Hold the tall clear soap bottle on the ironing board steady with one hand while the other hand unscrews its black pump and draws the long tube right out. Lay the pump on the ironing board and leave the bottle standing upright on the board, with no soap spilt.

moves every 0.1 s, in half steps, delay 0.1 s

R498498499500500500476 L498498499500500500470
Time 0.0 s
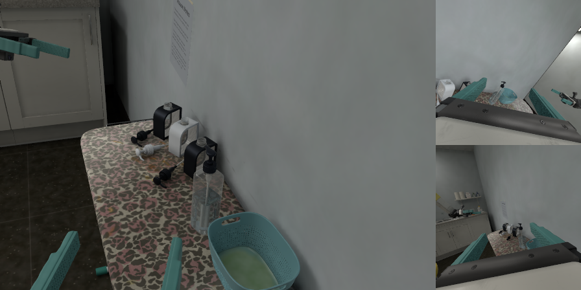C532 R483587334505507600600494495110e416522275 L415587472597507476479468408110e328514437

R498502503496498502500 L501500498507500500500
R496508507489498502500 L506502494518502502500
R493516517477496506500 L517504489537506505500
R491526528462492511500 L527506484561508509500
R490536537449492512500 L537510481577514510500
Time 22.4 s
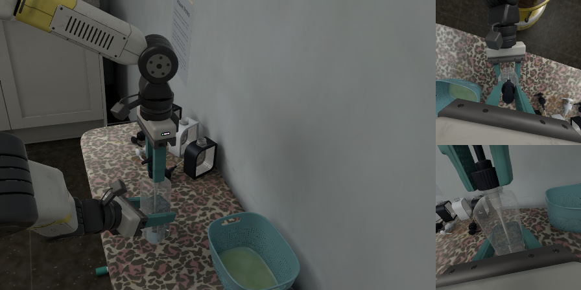C532 R484665433564543564570500429057e445569332 L479635428500600499438501578031e400536404

L496498499502396501500
L497498501502396501500
L497498501502396501500
L497498501502396501500
L497498501502396501500
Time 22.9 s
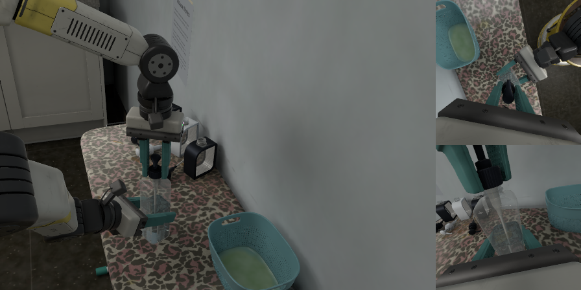C532 R484665433564542564570499429057e445569332 L479635428500600499401500489031e402536397

L497496501502420501500
L498490499500462500500
L498490499
L497494498
hold
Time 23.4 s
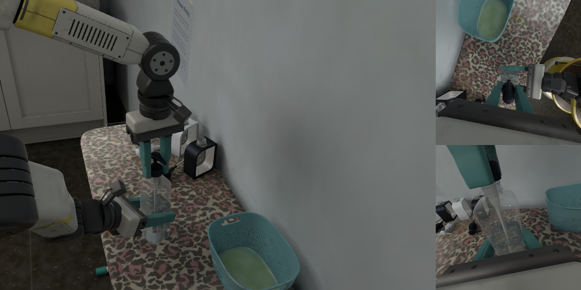C532 R484665433564542564570500429057e445569332 L479634428500600499417500445031e402536394

hold
hold
R498498499500500500507 L497492501500500500507
L498486499
L498474499
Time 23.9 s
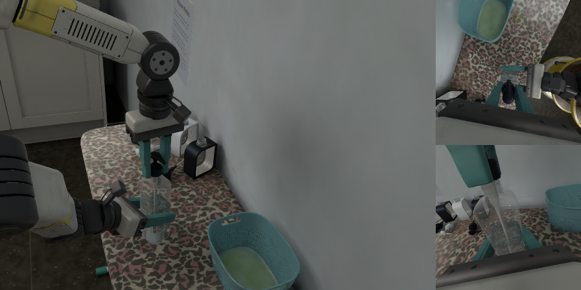C532 R484665433565542564570500429057e445569332 L479633428500600499416500445031e402536394

L498462499
L498446499
L497430498
L498412499
L497400501
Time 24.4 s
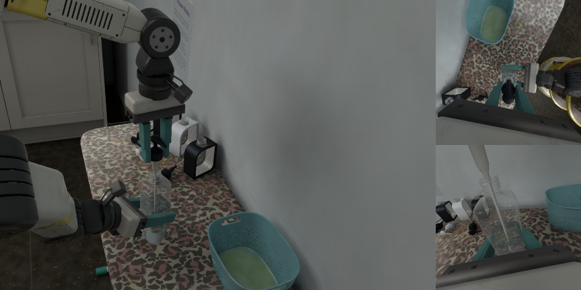C532 R484665433564542564570500429057e445569332 L479621428500600499416500445031e400532394

L496398499
L497396498
L497396501
L493402510498500499500
L477434538496496492500
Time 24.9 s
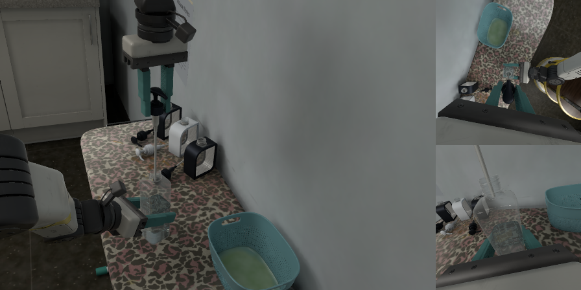C532 R484665433564542564570500429057e445569332 L479590428501600499416500445031e397529396

L462470568489492483500
L455494583484488477500
L452512583482486476500
R503492502 L455532576482486476500
R512486503 L460550567480486475500
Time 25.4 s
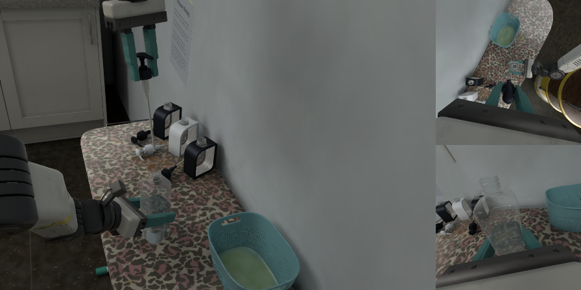C532 R484665433564542564570500429057e445569332 L469586448519597488423507437031e381518409

R531482511 L467566553479486474500
R549484516e497500508 L471576541479486474500
R562490519 L472584534478488476500
R568492521 L475586531478488476500
R571496520 L476588529477488477500
